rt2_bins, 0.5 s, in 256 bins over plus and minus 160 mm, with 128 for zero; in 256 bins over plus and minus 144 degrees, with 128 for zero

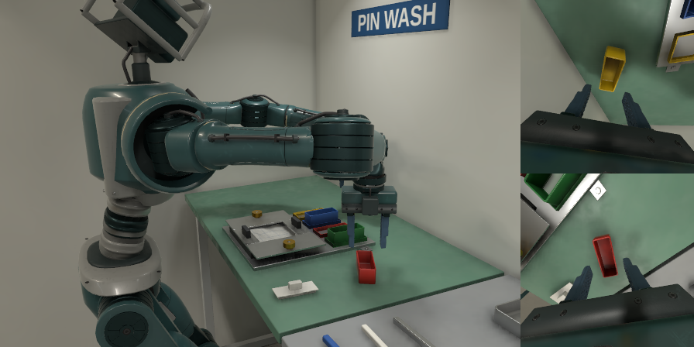R 440 -258 80, 0 0 -100, 87 -49 0, 56. L 642 110 82, 19 38 -90, -89 45 0, 57. Base. Camera -78 -988 484, 34 90 -27, 93 -36 -4

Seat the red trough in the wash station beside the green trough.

0 127 130 90 128 128 128 126 126 128 90 128 128 129 124 128 128 128
